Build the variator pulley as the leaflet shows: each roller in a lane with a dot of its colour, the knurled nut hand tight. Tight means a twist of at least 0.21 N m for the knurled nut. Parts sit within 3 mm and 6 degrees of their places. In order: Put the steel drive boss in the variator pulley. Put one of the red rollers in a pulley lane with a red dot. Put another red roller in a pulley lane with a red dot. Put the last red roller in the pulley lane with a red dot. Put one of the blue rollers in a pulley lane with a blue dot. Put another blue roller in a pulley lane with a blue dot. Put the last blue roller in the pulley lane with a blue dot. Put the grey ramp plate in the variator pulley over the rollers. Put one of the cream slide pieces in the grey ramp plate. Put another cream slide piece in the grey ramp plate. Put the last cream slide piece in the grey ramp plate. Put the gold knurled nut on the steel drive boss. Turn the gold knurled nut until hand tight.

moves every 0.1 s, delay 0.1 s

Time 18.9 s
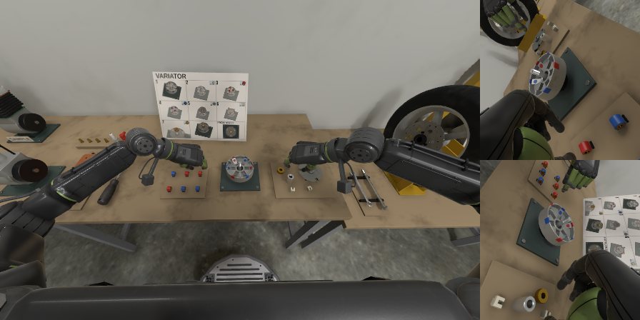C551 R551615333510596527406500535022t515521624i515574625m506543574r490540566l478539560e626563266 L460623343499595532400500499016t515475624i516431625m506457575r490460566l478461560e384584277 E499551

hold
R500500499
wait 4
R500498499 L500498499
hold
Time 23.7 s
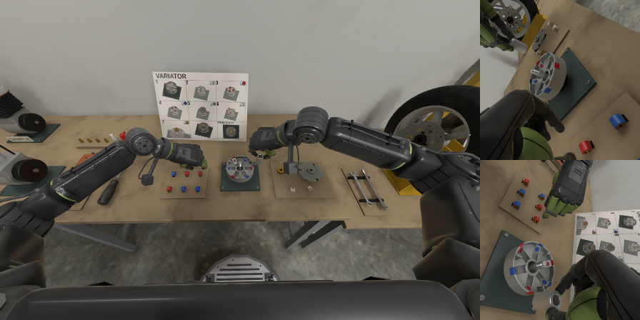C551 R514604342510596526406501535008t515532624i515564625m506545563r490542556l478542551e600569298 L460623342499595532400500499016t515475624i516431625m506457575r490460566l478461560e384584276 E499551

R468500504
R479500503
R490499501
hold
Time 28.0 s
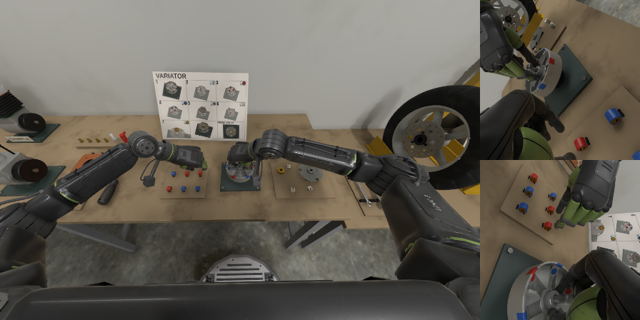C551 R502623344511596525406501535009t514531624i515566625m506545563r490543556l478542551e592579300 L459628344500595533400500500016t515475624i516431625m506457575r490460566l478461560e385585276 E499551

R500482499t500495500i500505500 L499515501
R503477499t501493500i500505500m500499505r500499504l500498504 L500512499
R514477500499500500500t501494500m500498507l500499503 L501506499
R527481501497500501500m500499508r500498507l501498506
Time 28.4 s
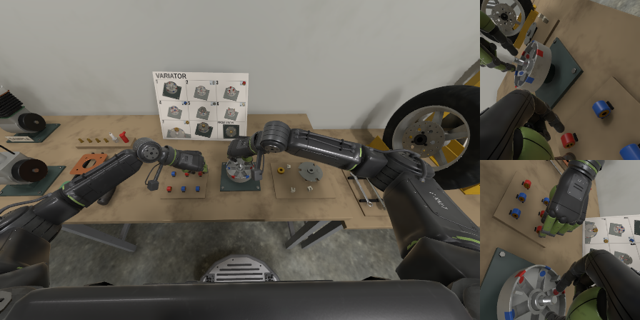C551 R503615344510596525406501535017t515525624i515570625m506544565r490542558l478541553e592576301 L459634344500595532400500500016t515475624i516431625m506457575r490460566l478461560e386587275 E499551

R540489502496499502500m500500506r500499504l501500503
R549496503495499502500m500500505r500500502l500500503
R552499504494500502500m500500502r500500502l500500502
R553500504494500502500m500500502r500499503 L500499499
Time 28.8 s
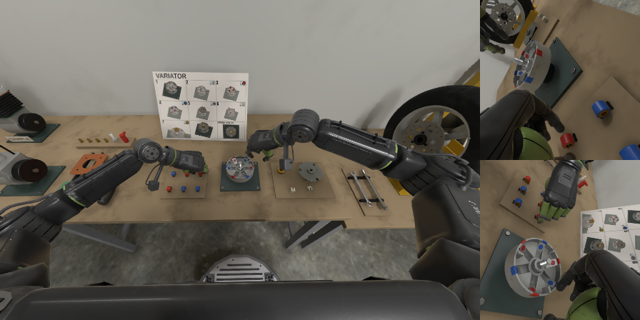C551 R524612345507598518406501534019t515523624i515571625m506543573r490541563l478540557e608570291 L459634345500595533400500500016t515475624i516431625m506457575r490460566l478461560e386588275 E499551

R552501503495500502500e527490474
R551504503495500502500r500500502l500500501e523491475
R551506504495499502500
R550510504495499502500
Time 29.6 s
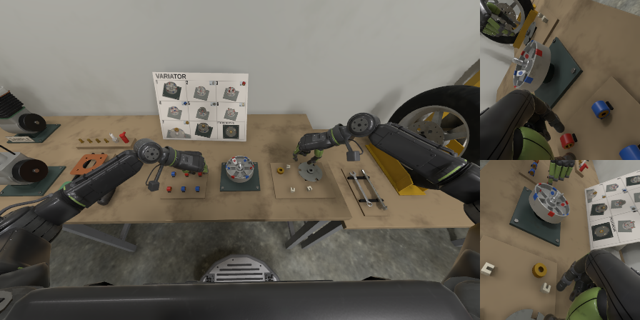C551 R567623347501600503406500534019t515523624i515571625m506543574r490540566l479539560e622568273 L458634345500595533400500500016t515475624i516431625m506457575r490460566l478461560e386588275 E499551

R527517502
R517512500499499500500
R508505499499499500500
hold
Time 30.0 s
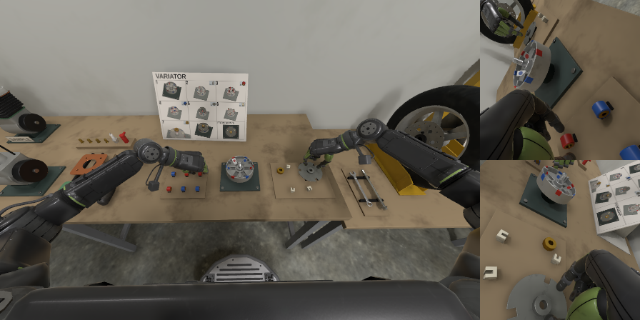C551 R576629347499600500406499533019t515523624i515571625m506543574r490540566l479539560e622570272 L458634345500595533400500500016t515475624i516431625m506457575r490460566l478461560e386588275 E499551

hold
R499499499
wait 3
R499499499
hold
hold
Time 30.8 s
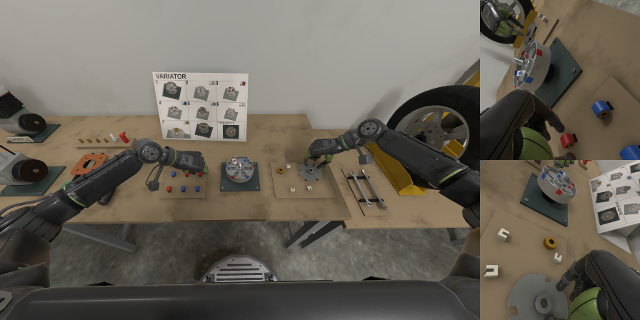C551 R576629347500600500406500533019t515523624i515571625m506543574r490540566l479539560e622570272 L458634345500595533400500500016t515475624i516431625m506457575r490460566l478461560e386588275 E499551

hold
Lt500495500i500503500
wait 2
Lt500496500i500503500
Li500503500
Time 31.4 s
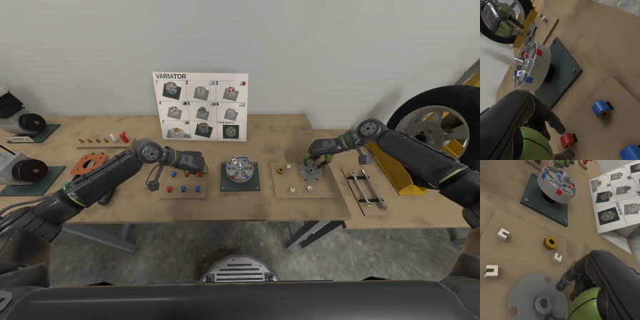C551 R576629347500600500406500533019t515523624i515571625m506543574r490540566l479539560e622570272 L458634345500595533400500500010t515471624i516434625m506457575r490460566l478461560e386588275 E499551

Lt500497500i500503500
Lt500497500i500504500
Lt500497500
Lt500497500i500504500
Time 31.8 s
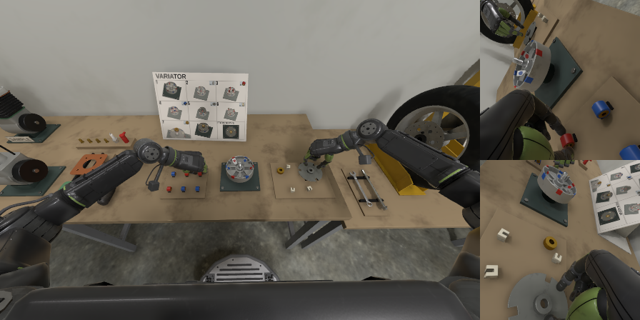C551 R576629347500600500406500533019t515523624i515571625m506543574r490540566l479539560e622570272 L458634345500595533400500500005t515467624i516438625m506457575r490460566l478461560e386588275 E499551

Lt500496500i500504500
Lt499500500i500501500
Lt500495498i501506498m500500498r500500499l500500499
L500494499t501490496i502511496m500500497r500500497l501500497
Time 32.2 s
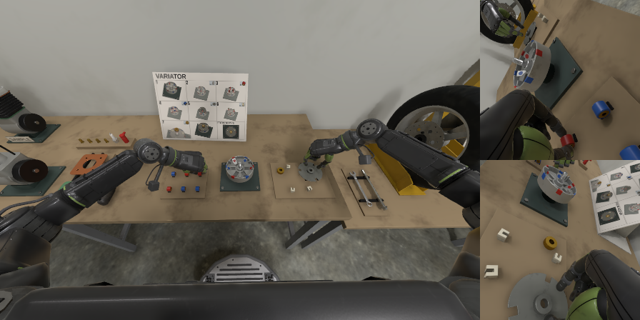C551 R576629347500600500406500533019t515523624i515571625m506543574r490540566l479539560e622570272 L458634345500595533400500500003t515466625i516439626m506457575r490460566l478461560e386588275 E499551

L500484499t502486495i502513495m500500497
L505473500500498500500m500500497r500500497
L513465501499495500500t501487496m500500497r500500497l501500497
L523463503499492500500m500500497
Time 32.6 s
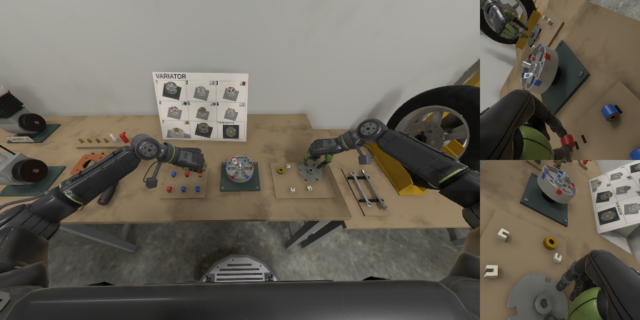C551 R576629347500600500406500533019t515523624i515571625m506543574r490540566l479539560e622570272 L460626345499595533400500498001t515465624i516441625m506456571r490460563l479461557e386585278 E499551

L530464504499489500500m500500497r500500497
L537470505499486500500m500500497r500500497l500500498
L543478505498483499500
L547488506498482499500t502487496m500500497r500499497l500500498
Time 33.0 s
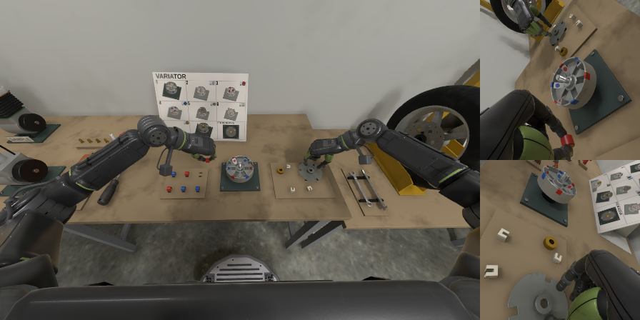C551 R576629347500600500406500533019t515523624i515571625m506543574r490540566l479539560e622570272 L474612347493595530402500479001t515465624i516441625m506456567r490460560l479461554e396585290 E499551

L548496506499482500500
L542504505499484499500m500500497l500499499
L531510504499488499500
L517515502500492500500m500499498r499499499l500499499
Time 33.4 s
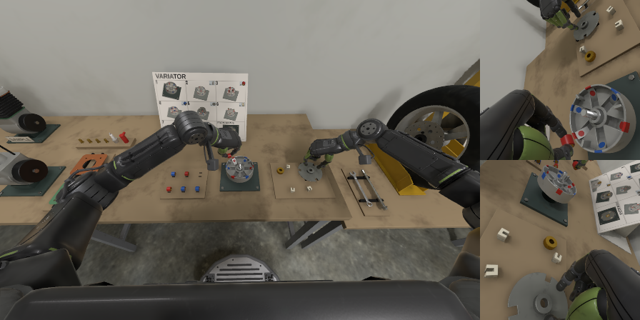C551 R576629347500600500406500533019t515523624i515571625m506543574r490540566l479539560e621570272 L494612349487596525410500455001t515464624i516441625m506456564r490459557l479460552e413589299 E499551

R498498499 L506516500
L500513499
Lr500498499l500499499
L499500499
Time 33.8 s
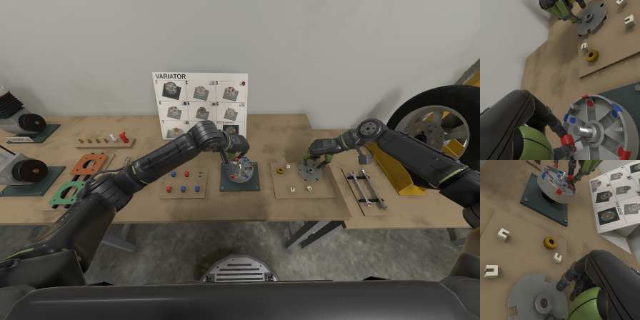C551 R575629347500600500406500533019t515523624i515571625m506543574r490540566l479539560e622570272 L497618350486596524413500451001t515464624i516441625m506455563r490459557l478459551e415592298 E499551

hold
hold
L499500498t501489497i501510497
L499502498500499500500t502491497i501509497
L499504498500498500500t502492498i501508498
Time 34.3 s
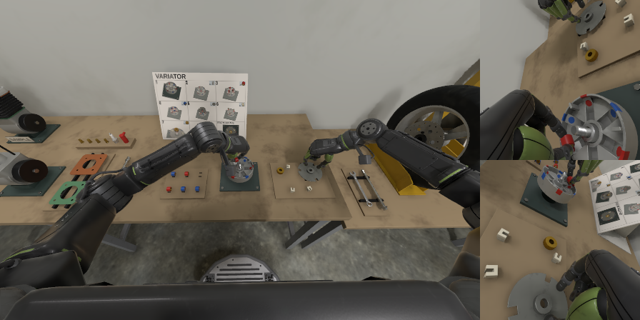C551 R575629347500600500406500533019t515523624i515571625m506543574r490540566l479539560e622570272 L497619350486596525413500451001t515464624i516440625m506455563r490457556l478458551e415592298 E499551

L499505498t501493498i501507498
L499504499
L499504499t500493498
L499504499t500494498i501507498
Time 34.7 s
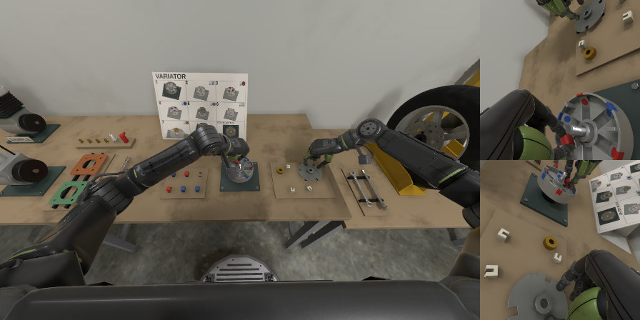C551 R575629347500600500406500533019t515523624i515571625m506543574r490540566l479539560e622570272 L497621349485596524414500450002t516465624i516440625m506455563r490457556l478458551e415593297 E499551

L499504499m500500501l500500501
L499503499r500500501
Li501506498
hold
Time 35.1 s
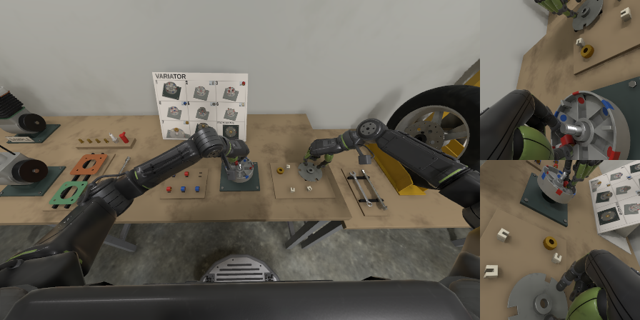C551 R575629347500600500406500533019t515523624i515571625m506543574r490540566l479539560e622570272 L497623349485596524414500450002t515465624i516440625m506455563r490457556l478458551e415594296 E499551

Ll501500500
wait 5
Lt500497499i500503499
Lt500499500i500501500
Lt500502500i500498500
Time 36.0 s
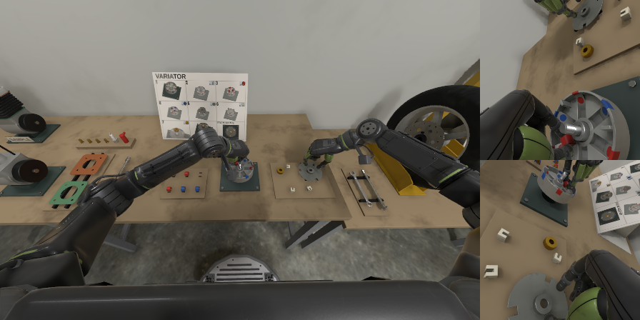C551 R575629347500600500406500533019t515523624i515571625m506543574r490540566l479539560e622570272 L497623349485596524414500450003t515465624i516440625m506455563r490457557l478458551e415594296 E499551

Lt500504500i500496500
hold
Lt500503500i500498500m500500501r500500501l500500501
Lt500502500m500499504r500500503l500501501
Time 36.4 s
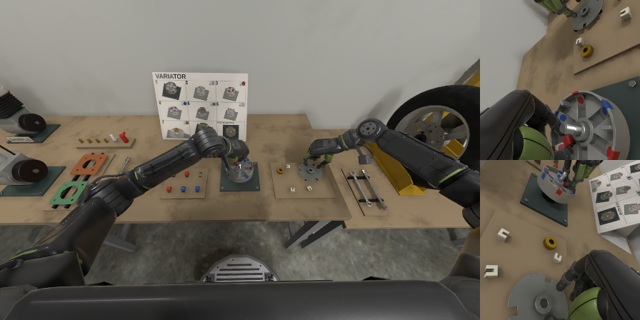C551 R575629347500600500406500533019t515523624i515571625m506543574r490540566l479539560e622570272 L497623349485596524414500450008t515469624i516436625m506455564r490457557l478458552e415594296 E499551

Lt500502500m500499505r500502506l501502505
L499497499i499500500m500500505r500501504l500501504
L499493499r500500503l500501502
L499487499i499499500m500500502r500500502l500500502
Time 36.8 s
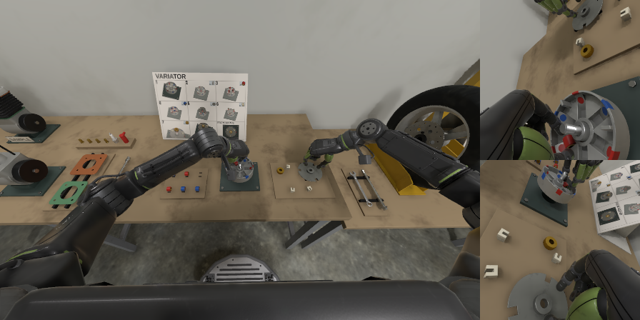C551 R575629347500600500406500533019t515523624i515571625m506543574r490540566l479539560e622570272 L497622349485596524414500450010t515471624i515435625m506455569r490459562l478460556e415593297 E499551

L498480499m500500502
L491478498500503500500m500500502r500500502
L475481496500507500500m500500502r500500502l500500502
L461487495501511500500m500500502r500501501
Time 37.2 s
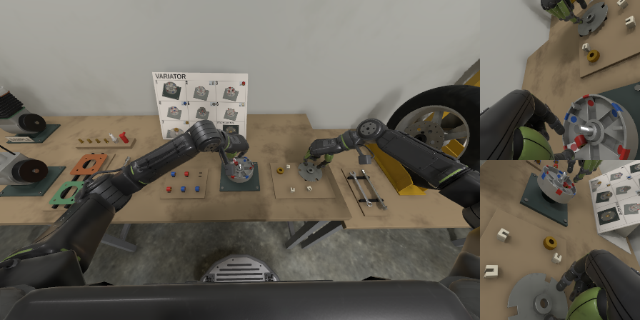C551 R575629347500600500406500533019t515523624i515571625m506543574r490540566l479539560e621570272 L495615349486596525413500451011t515471624i515434625m507455571r490459564l478460557e414591298 E499551

L451492494501514500500r500501501
L448497493501515500500
L448501493501515500500m500501501l501501501
L450508494501515500500
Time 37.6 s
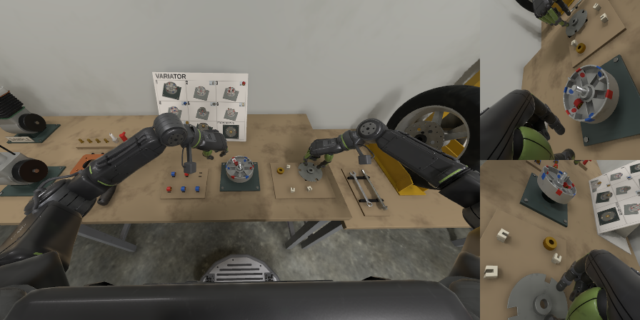C551 R576629347500600500406500533019t515523624i515571625m506543574r490540566l479539560e622570272 L473612347492595529404500472011t515471624i515434625m507455573r490459565l478460559e392584286 E499551

L452514495501514500500m500501501
L456520495501513500500
L461524496501511500500
L469523496501509500500
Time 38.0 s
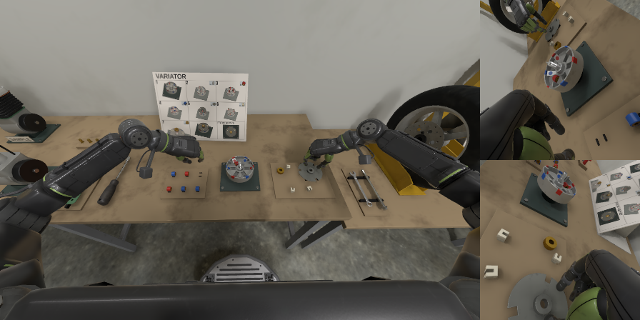C551 R576629347500600500406500533019t515523624i515571625m506543574r490540566l479539560e622570272 L453619345498595532400500492010t515471624i515434625m507457574r490459566l479461560e381581274 E499551

L478517497501507500500
L487511498
L494504499500502501500
hold
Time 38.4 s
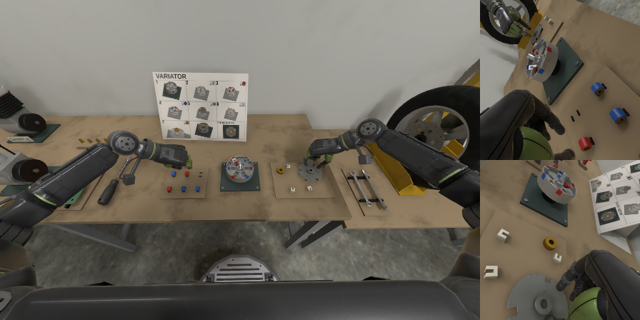C551 R576629347500600500406500533019t515523624i515571625m506543574r490540566l479539560e622570272 L445626345501595533400501501010t515471624i515434625m507457574r490459566l479461560e379581270 E499551

L501499499500500500500
hold
hold
hold
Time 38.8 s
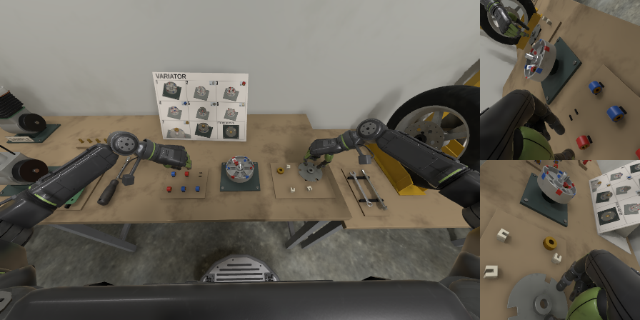C551 R576629347500600500406500533019t515523624i515571625m506543574r490540566l479539560e622570272 L445626345501595532400500501010t515471624i515434625m507457574r490459566l479461560e379581270 E499551

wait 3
L500508499t500504500i500497500
L500517500
L500519500
L500516499500499500500
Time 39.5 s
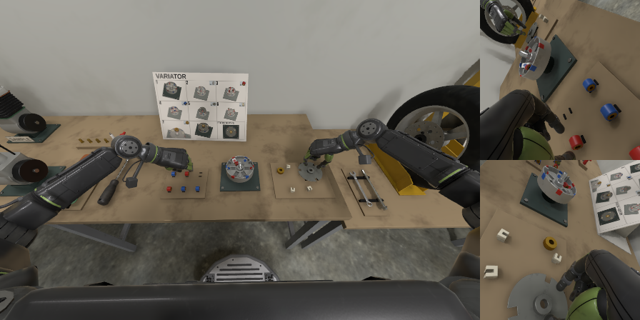C551 R576629347500600500406500533019t515523624i515571625m506543574r490540566l479539560e622570272 L445632345501595532400500501015t515474624i515432625m507457574r490459566l479461560e380584270 E499551

L500509499
hold
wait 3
Lt500496500i500505500
hold
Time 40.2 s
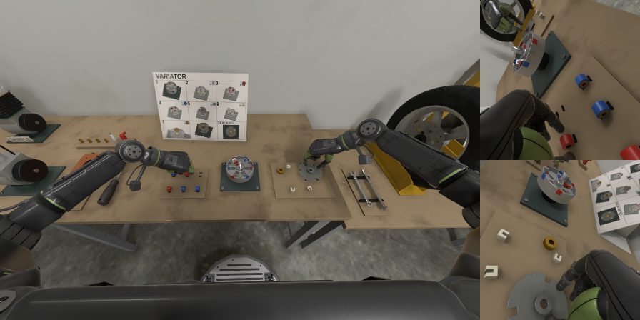C551 R576629347500600500406500533019t515523624i515571625m506543574r490540566l479539560e622570272 L445635345500595532400500501015t515474624i515432625m507457574r490459566l479461560e381585270 E499551

Li500505500
Lt500497500i501505500
Lt500497500i501505500
Li501505500
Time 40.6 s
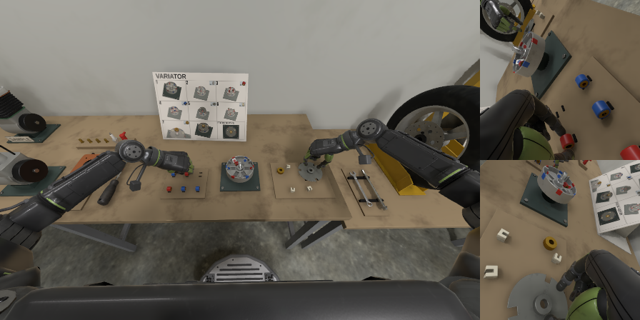C551 R576629347500600500406500533019t515523624i515571625m506543574r490540566l479539560e622570272 L445635345500595532400500501007t515470624i516439626m507457574r490459566l479461560e381584270 E499551

Lt500497500i500505500
Lt500497500i500505500
Lt500501500i500502499
Lt500495499i501506498l500500499
